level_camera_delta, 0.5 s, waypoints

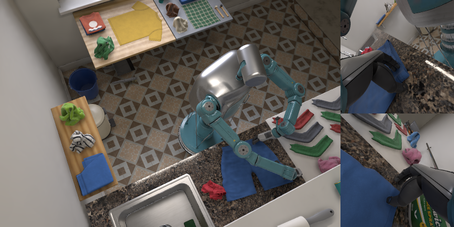R 798 1613 283, 5 99 -16, 96 0 28, 52, tips 15 13 124, 21 80 126, 4 80 125. L 634 1613 519, -1 100 -1, 95 1 30, 52, tips 15 -13 124, 21 -80 126, 4 -81 125. Base. Camera 2539, 3 92 40, 100 -3 0

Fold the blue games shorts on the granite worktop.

R495504498500500501486t500506500i500493500m500491500 L496504498501500499484t500492500i500509500m500509500 B500500500
